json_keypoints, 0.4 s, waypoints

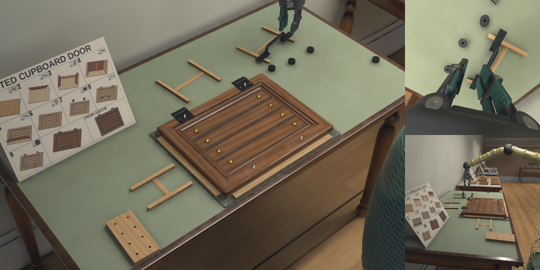R 957 -412 119, -1 0 -100, 93 36 -1, 30. Base. Camera -283 962 1361, 56 -44 -70, -61 -79 1
{"arm": {"points": [958.4, -412.6, 238.9, 933.2, -421.1, 119.2, 980.2, -403.0, 118.6]}, "base": [0.0, 0.0, 0.000]}

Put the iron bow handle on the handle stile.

{"arm": {"points": [998.3, -392.4, 218.9, 973.7, -398.3, 99.0, 1022.5, -386.1, 98.9]}}
